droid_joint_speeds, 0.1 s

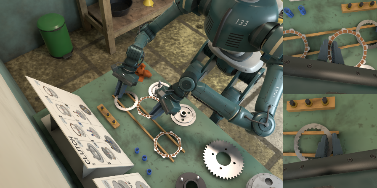R joints 36 27 -34 104 -152 84 27, 565 -167 20, 58 11 -80, 19 -98 0, 13. L joints 58 25 -62 106 -143 84 44, 536 39 67, 57 -21 -79, -37 -93 -3, 10. Torso joints 312. Base. Camera 886 377 889, -38 -45 -81, -77 64 0

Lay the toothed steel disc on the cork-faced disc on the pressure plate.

[0.00, 0.00, 0.00, 0.00, 0.00, 0.00, 0.00, 1.00, 0.07, -0.04, -0.13, 0.51, 0.24, 0.04, -0.43, 1.00, 0.000, 0.000, 0.000, 0.00]
